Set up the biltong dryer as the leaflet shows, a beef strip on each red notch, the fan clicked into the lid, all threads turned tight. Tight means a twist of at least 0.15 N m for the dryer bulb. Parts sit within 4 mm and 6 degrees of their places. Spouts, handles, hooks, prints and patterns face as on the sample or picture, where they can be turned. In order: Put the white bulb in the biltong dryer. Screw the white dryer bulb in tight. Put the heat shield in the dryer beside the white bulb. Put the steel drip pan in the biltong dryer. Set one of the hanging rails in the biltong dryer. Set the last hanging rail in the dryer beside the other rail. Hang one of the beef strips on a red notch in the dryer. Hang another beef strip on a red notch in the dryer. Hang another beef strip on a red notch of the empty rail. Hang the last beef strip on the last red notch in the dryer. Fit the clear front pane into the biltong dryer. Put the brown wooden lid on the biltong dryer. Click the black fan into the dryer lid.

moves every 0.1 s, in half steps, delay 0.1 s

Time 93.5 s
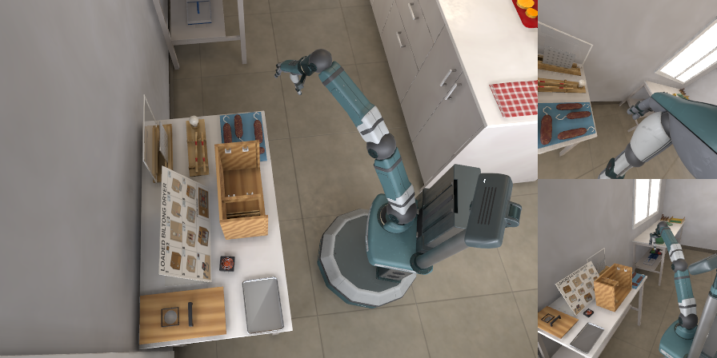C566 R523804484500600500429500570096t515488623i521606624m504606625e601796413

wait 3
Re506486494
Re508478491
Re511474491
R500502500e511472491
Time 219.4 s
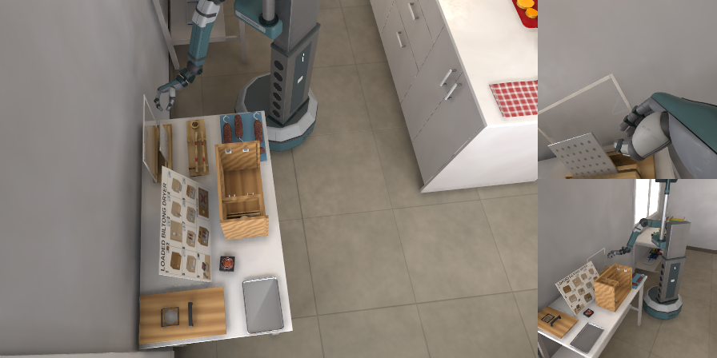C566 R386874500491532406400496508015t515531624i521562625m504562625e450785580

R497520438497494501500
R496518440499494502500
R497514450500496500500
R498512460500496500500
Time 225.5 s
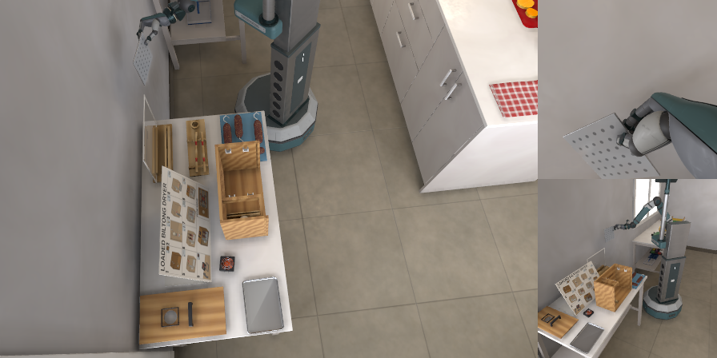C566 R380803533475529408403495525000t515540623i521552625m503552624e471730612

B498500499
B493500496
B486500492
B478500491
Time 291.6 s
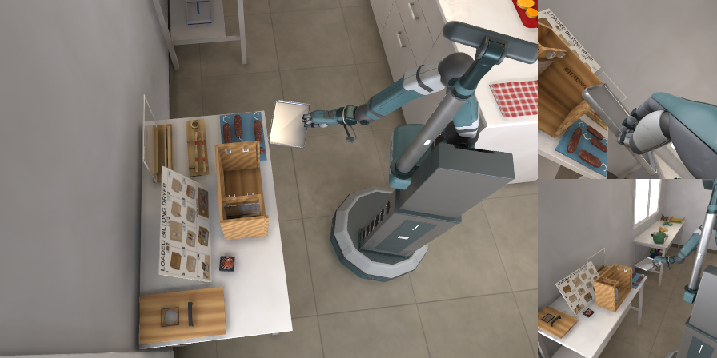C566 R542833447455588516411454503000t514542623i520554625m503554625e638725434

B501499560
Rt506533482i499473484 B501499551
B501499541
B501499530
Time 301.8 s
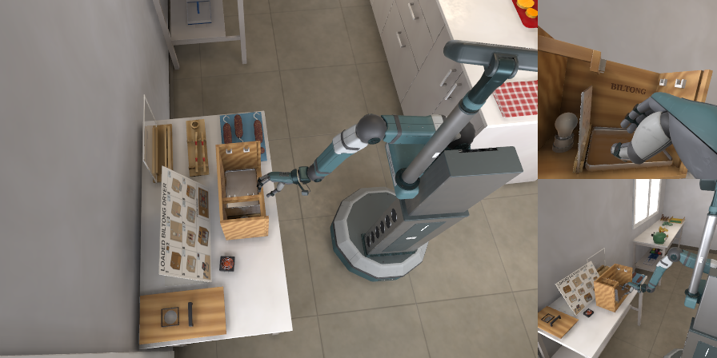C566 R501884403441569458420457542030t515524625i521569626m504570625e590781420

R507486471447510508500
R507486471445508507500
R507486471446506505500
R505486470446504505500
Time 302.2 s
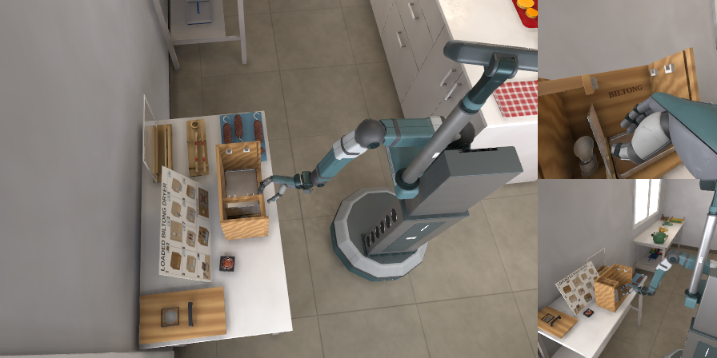C566 R502880396435545439425474561030t515524625i521569626m504570625e590784417

R505488470446504505500
R504488472450502503500
R505488474456500502500
R503492481467500502500
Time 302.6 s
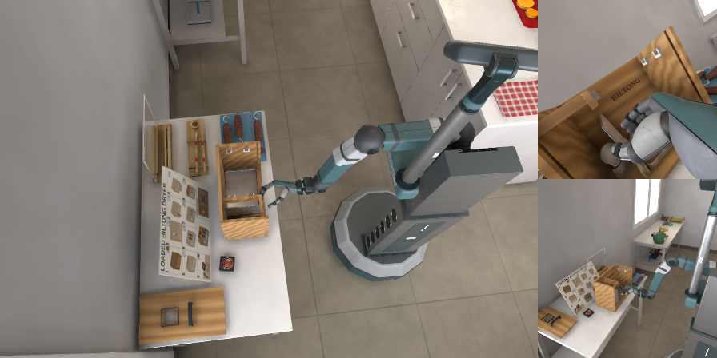C566 R503876389433515428427499568030t515524625i521569626m504570625e589789413

R503496488477500502500
R502498494
hold
R500498500500500500500
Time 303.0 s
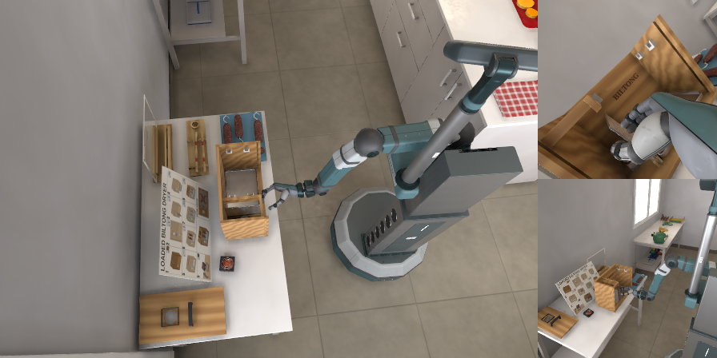C566 R503875387433507426426506568030t515524625i521569626m504570625e589790412

hold
R500500500
R489500498
R476500493
R469500492
R469498492
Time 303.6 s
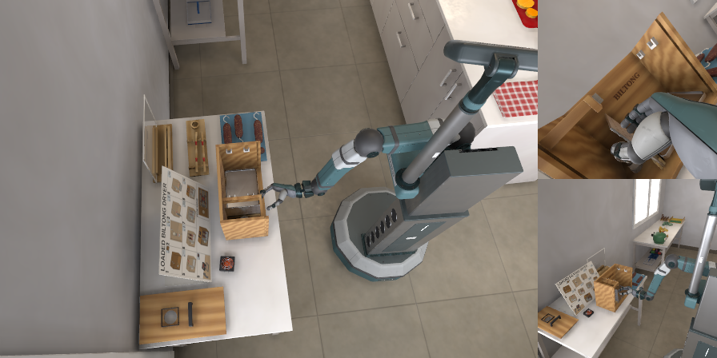C566 R500875386433507426426506567030t515524625i521569626m504570625e589792412

R474498495
R479500498
R483500503
R489498505
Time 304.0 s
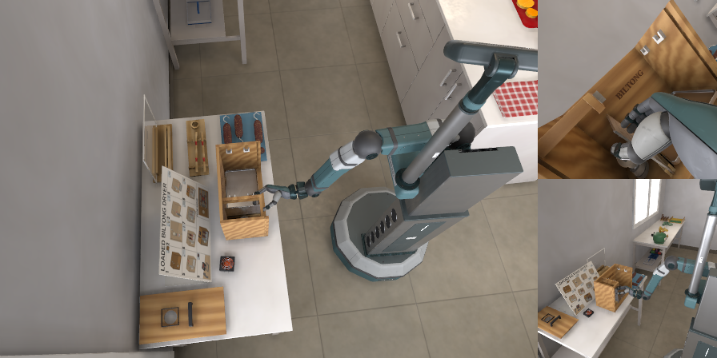C566 R495875385433507426426506567030t515524625i521569626m504570625e589794412

R496498507
R499498509502502501500
R499500509
R499500509
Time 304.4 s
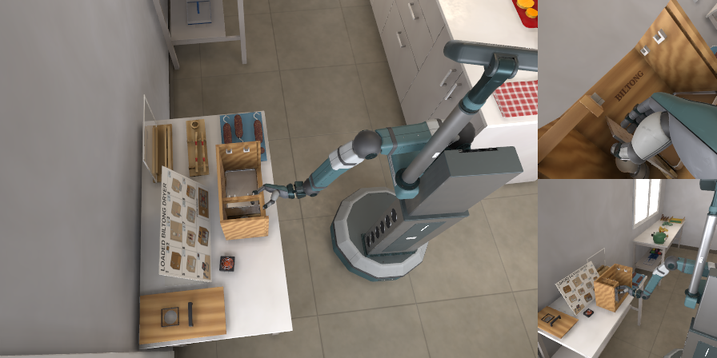C566 R493875386432507427427505568030t515524625i521569626m504570625e589794412

R500500507
R500498507
hold
R501500503500500500500
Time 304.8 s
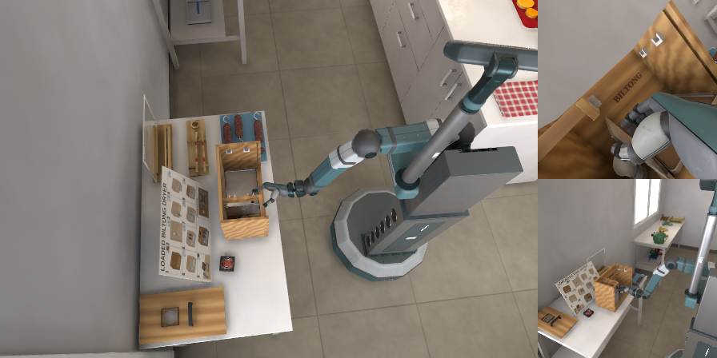C566 R493875388432507427427505569030t515524625i521569626m504570625e589794413

hold
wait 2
R501498503
R499498504
R499500504
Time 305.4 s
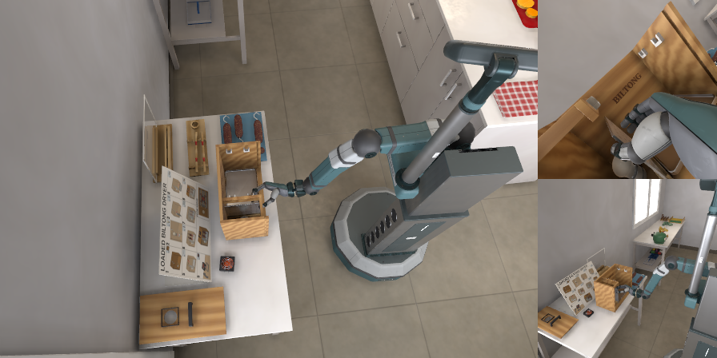C566 R493875389431507428428505569030t515524625i521569626m504570625e589794413

R501500503500500500500
hold
hold
hold
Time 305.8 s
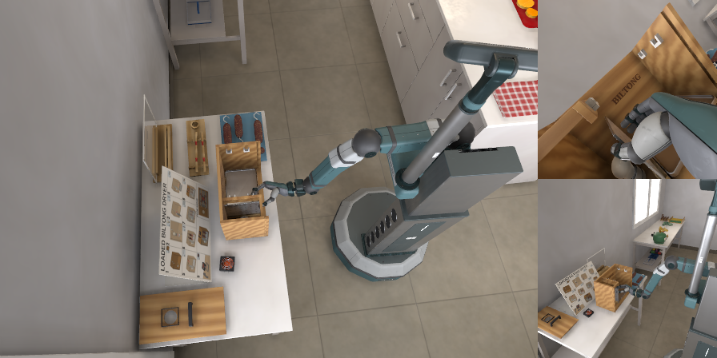C566 R493875389431507428428505569030t515524625i521569626m504570625e589794414

hold
hold
R504500498
R509500494
R519500493498498499500
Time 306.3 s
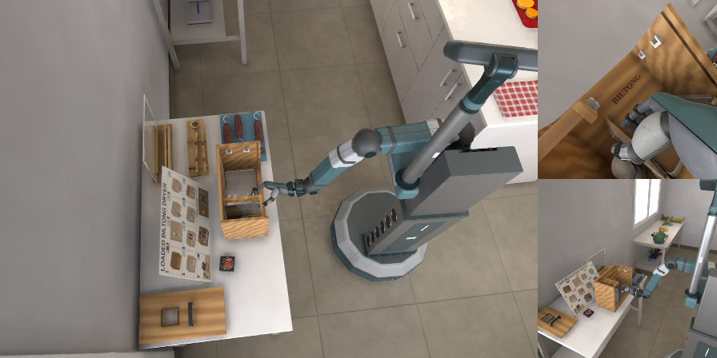C566 R493875389431507428428505569030t515524625i521569626m504570625e589794413

R530500494
R534500496500498500500
R528500497
R516498498
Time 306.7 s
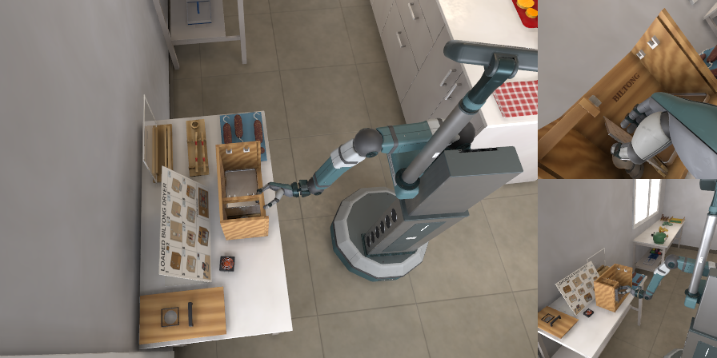C566 R499875388432507427427506568030t515524625i521569626m504570625e589792413

hold
R501500498
hold
hold
hold
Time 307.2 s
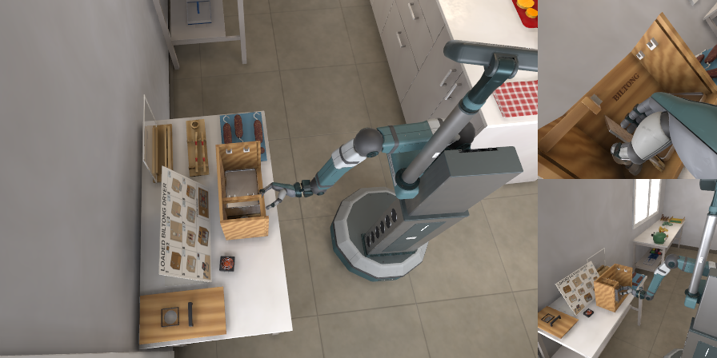C566 R501875388432507427427505568030t515524625i521569626m504570625e589791412

R489500495
R479500488
R476500489
R477498495500500500500
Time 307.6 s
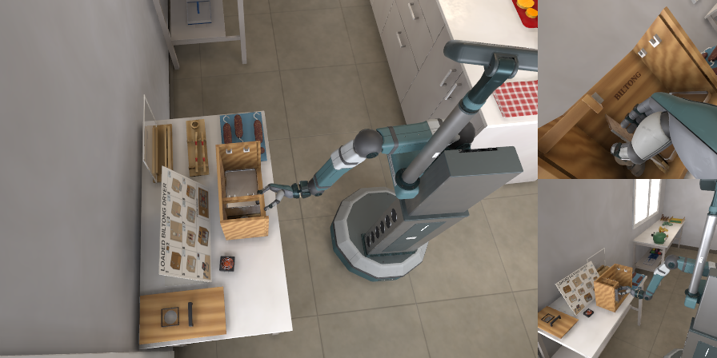C566 R498875386433507426426505567030t515524625i521569626m504570625e589792412

R479500498
R483500503
R488500507
R496498509500502500500
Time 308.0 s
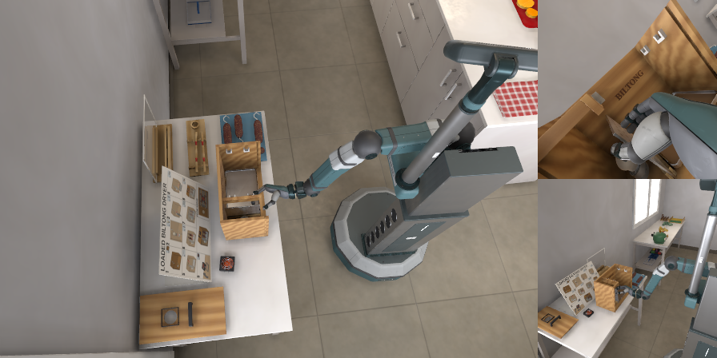C566 R493875386433507427427506568030t515524625i521569626m504570625e589794412

R499498509
R499498509
R499500509
R500500507
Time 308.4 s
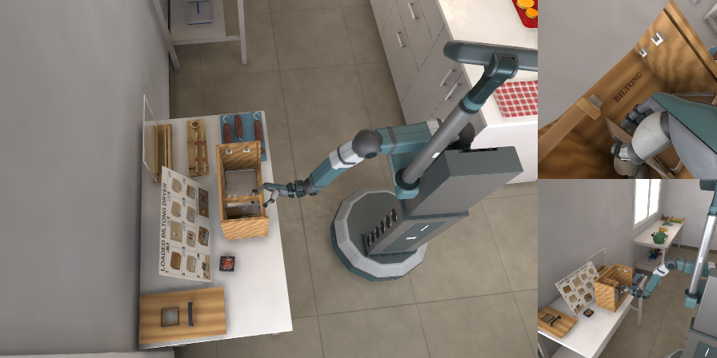C566 R493875388432507427427506569030t515524625i521569626m504570625e589794413

R501500506500500500500
R501498506
R501498506
R499500504499500502500
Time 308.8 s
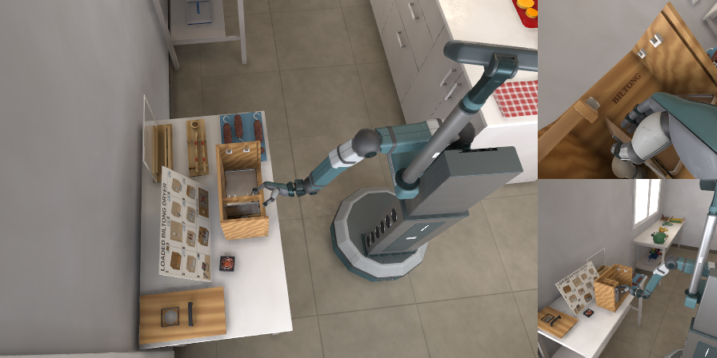C566 R493875389431507428428505569030t515524625i521569626m504570625e589794413

R499500504
R499500504500500500500
hold
hold
